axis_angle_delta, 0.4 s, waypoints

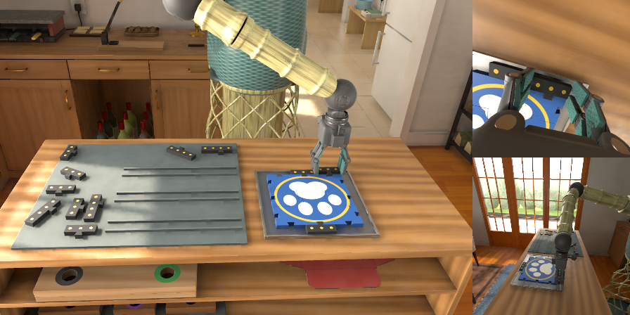R 622 217 37, 1 0 -100, -8 100 0, 69. Base. Camera 1680 -42 725, -85 -2 -53, -3 100 2

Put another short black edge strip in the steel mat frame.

position: 0.1 0.0 0.0; rotation: -0.25 0.89 0.37 0.1; gripper: 8.1
base: 0.0 0.0 0.0
